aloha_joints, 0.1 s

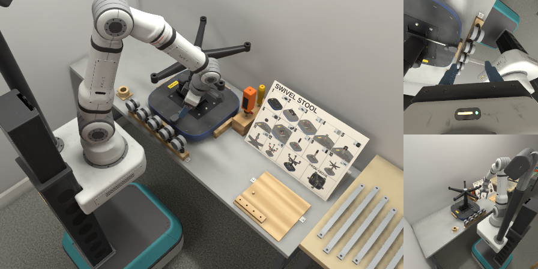R joints 27 13 126 14 62 24, 366 -104 944, -21 35 -91, -87 -50 1, 66. Torso joints 454. Base. Camera -239 -814 1965, 43 44 -79, 72 -70 0
[0.476, 0.232, 2.206, 0.247, 1.080, 0.412, 0.60, 0.454, 0.000, 0.000, 0.000]

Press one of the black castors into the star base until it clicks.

[0.622, 0.356, 2.261, 0.359, 0.969, 0.398, 0.60, 0.454, 0.000, 0.000, 0.000]
